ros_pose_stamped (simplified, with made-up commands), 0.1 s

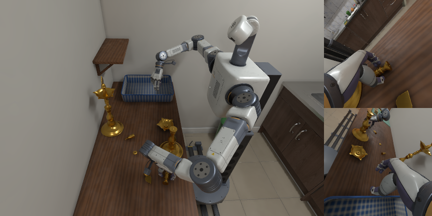R 419 -331 1002, 0 0 -100, 34 94 0, 54, tips 15 12 124, 24 81 126, 6 81 125, -10 40 66, -21 39 59. L 391 290 823, 0 -1 -100, 98 -22 0, 40, tips 15 -20 124, 24 -74 125, 6 -74 126, -10 -40 66, -21 -39 60. Base. Camera 476 770 1721, -6 -76 -64, -100 5 4
right_pose: {position: {x: 0.4189, y: -0.3310, z: 1.0021}, orientation: {x: -0.171, y: -0.985, z: 0.000, w: 0.000}}
right_gripper: {position: 0.0544}
right_thumb: {thumb_x: 0.0152, thumb_y: 0.0121, thumb_z: 0.1244}
right_index: {index_x: 0.0240, index_y: 0.0815, index_z: 0.1256}
right_middle: {middle_x: 0.0061, middle_y: 0.0814, middle_z: 0.1250}
right_ring: {ring_x: -0.0099, ring_y: 0.0398, ring_z: 0.0660}
right_little: {little_x: -0.0214, little_y: 0.0385, little_z: 0.0591}
left_pose: {position: {x: 0.3908, y: 0.2902, z: 0.8225}, orientation: {x: 0.781, y: 0.624, z: -0.003, w: 0.002}}
left_gripper: {position: 0.0397}
left_thumb: {thumb_x: 0.0146, thumb_y: -0.0195, thumb_z: 0.1243}
left_index: {index_x: 0.0236, index_y: -0.0740, index_z: 0.1252}
left_middle: {middle_x: 0.0064, middle_y: -0.0744, middle_z: 0.1256}
left_ring: {ring_x: -0.0099, ring_y: -0.0403, ring_z: 0.0662}
left_little: {little_x: -0.0214, little_y: -0.0389, little_z: 0.0597}
base: {forward: 0.0000, left: 0.0000, turn_left: 0.000}

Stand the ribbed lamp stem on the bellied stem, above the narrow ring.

right_gripper: {position: 0.0549}
right_thumb: {thumb_x: 0.0145, thumb_y: 0.0124, thumb_z: 0.1245}
right_index: {index_x: 0.0239, index_y: 0.0824, index_z: 0.1256}
right_middle: {middle_x: 0.0061, middle_y: 0.0815, middle_z: 0.1250}
right_little: {little_x: -0.0211, little_y: 0.0385, little_z: 0.0592}
left_pose: {position: {x: 0.3908, y: 0.2901, z: 0.8228}, orientation: {x: 0.781, y: 0.624, z: -0.003, w: 0.002}}
left_gripper: {position: 0.0355}
left_thumb: {thumb_x: 0.0146, thumb_y: -0.0235, thumb_z: 0.1243}
left_index: {index_x: 0.0236, index_y: -0.0710, index_z: 0.1252}
left_middle: {middle_x: 0.0065, middle_y: -0.0704, middle_z: 0.1256}
left_ring: {ring_x: -0.0100, ring_y: -0.0404, ring_z: 0.0663}
left_little: {little_x: -0.0212, little_y: -0.0389, little_z: 0.0598}
base: {forward: 0.0000, left: 0.0001, turn_left: 0.000}
